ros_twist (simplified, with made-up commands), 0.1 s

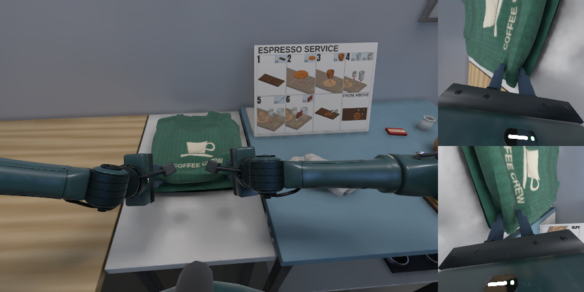R 510 -77 64, 70 19 -69, 70 3 71, 28. L 504 123 67, 69 -19 -69, -71 0 -71, 28. Base. Head -5 42. Camera 113 -7 512, 74 -7 -67, -9 -100 0

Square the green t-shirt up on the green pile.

right_twist: {linear: {x: 0.017, y: -0.001, z: 0.021}, angular: {x: 0.00, y: 0.00, z: 0.00}}
right_gripper: {position: 0.045}
left_twist: {linear: {x: 0.016, y: -0.003, z: 0.017}, angular: {x: 0.00, y: 0.00, z: 0.00}}
left_gripper: {position: 0.044}
cmd_vel: {linear: {x: 0.000, y: 0.000}, angular: {z: 0.00}}
head: {pan: 0.00, tilt: 0.00}
